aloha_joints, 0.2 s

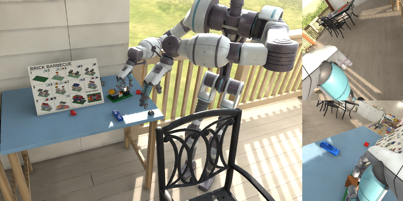R joints -34 36 33 124 44 -52 20, 354 -531 855, 9 15 -98, 95 -31 4, 13, tips 25 33 134, 27 79 136, 9 55 80. L joints 106 18 -99 102 -124 80 -90, 682 -127 1126, 0 0 -100, -100 0 0, 119, tips 21 14 152, 30 -130 154, 6 -130 154. Torso joints 553. Base. Camera 1585 393 1803, -72 -42 -56, -54 84 7
[1.854, 0.313, -1.724, 1.783, -2.156, 1.393, -1.576, 1.00, 0.021, 0.014, 0.152, 0.030, -0.130, 0.154, 0.006, -0.130, 0.154, -0.586, 0.622, 0.574, 2.170, 0.764, -0.899, 0.346, 0.11, 0.025, 0.033, 0.134, 0.027, 0.079, 0.136, 0.009, 0.055, 0.080, 0.553, 0.000, 0.000, 0.000]

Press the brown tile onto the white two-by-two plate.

[1.854, 0.312, -1.724, 1.783, -2.156, 1.394, -1.576, 1.00, 0.021, 0.013, 0.152, 0.030, -0.130, 0.154, 0.006, -0.130, 0.154, -0.716, 0.600, 0.682, 2.171, 0.903, -0.832, 0.260, 0.00, 0.025, 0.040, 0.131, 0.028, 0.069, 0.132, 0.009, 0.055, 0.080, 0.553, 0.000, 0.000, 0.000]
